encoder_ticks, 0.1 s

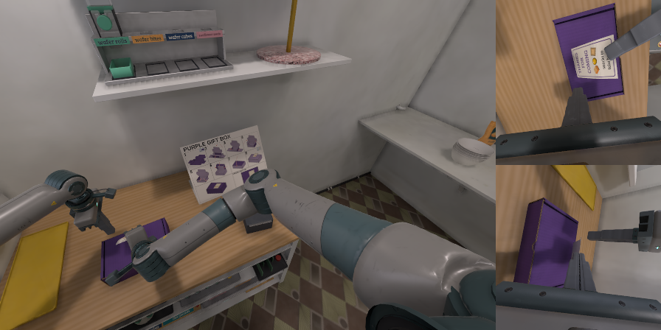R joints 64 -5 -109 93 3 -66 16, 574 268 166, 69 47 -56, 58 11 81, 0. L joints 59 47 -71 88 -112 84 134, 641 354 152, 2 1 -100, -99 -10 -3, 0. Torso joints 909. Base. Camera 137 -20 821, 70 -22 -68, -30 -96 0
2778,1997,804,3101,2084,1294,2225,0,2724,2580,1241,3045,775,3009,3575,0,909,0,0,2048

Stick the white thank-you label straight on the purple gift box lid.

2768,1991,801,3081,2076,1307,2226,0,2725,2579,1241,3045,775,3009,3575,0,909,0,0,2048
